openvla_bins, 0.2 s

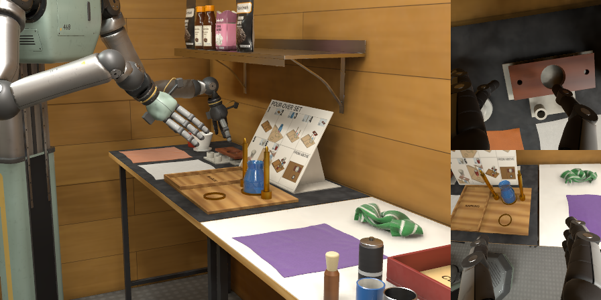R -109 -51 1650, 62 62 49, 51 16 -84, 126, tips 0 -75 145, 23 74 147, 0 74 147, -23 74 147. L 5 -57 2523, 31 92 25, 19 19 -96, 92, tips 0 56 145, 23 -98 133, 0 -54 147, -23 -102 129. Base. Camera 1333, -1 -98 -20

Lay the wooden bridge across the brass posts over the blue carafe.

128 128 128 128 128 128 255 128 128 128 128 128 128 128 128 128 128 128 128 130 134 129 128 128 128 184 128 125 128 128 128 128 128 128 128 128 128 128 128 128 128
